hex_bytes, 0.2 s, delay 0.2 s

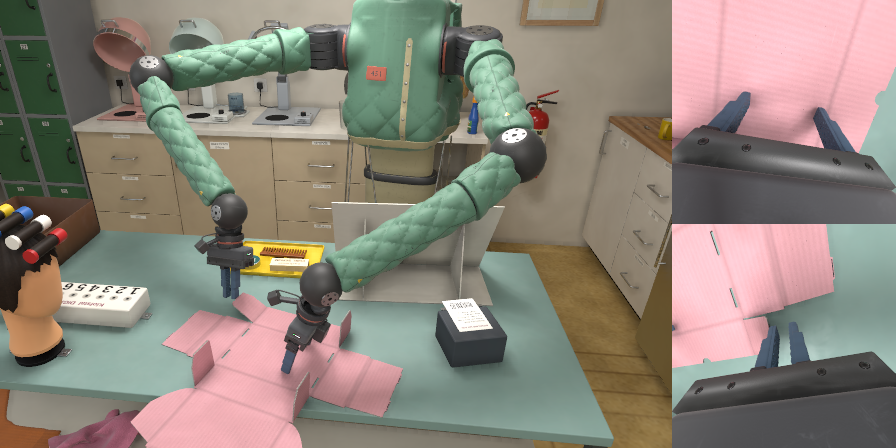R -269 706 1013, -2 95 -30, -91 11 41, 15. L -90 741 832, -28 95 12, 40 0 92, 89. Base. Camera 1638, 0 45 89, 100 0 0

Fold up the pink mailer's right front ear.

81173E80081E7917DFDB6800800800800800800307800800800
